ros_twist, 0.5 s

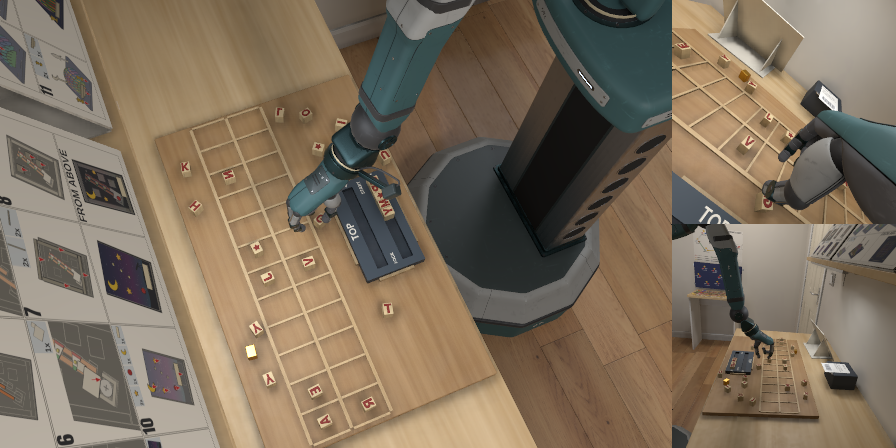R 581 74 78, 0 7 -100, 100 1 0, 17, tips 15 25 124, 15 70 125, 6 43 74. Base. Camera 753 526 1206, -17 -35 -92, -92 38 2

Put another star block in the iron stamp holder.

twist: {linear: {x: 0.172, y: -0.019, z: -0.027}, angular: {x: -0.12, y: 0.00, z: 0.10}}
gripper: {position: 0.017}
thumb: {thumb_x: 0.000, thumb_y: 0.000, thumb_z: 0.000}
index: {index_x: 0.000, index_y: 0.000, index_z: 0.000}
middle: {middle_x: 0.000, middle_y: 0.000, middle_z: 0.000}
cmd_vel: {linear: {x: 0.000, y: 0.000}, angular: {z: 0.000}}
